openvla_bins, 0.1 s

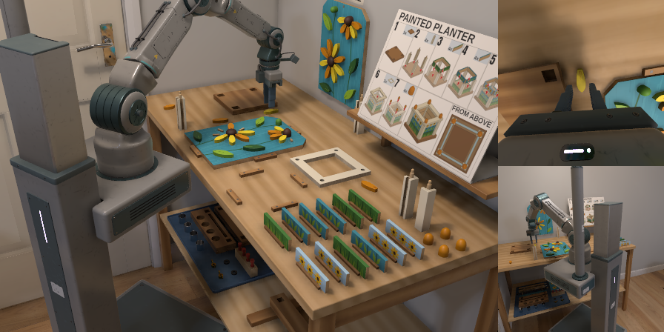R 70 -219 1861, 1 88 48, 35 45 -82, 32. Base. Camera 739, -1 -88 -48

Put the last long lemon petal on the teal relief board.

128 129 129 128 128 128 73 128 128 128
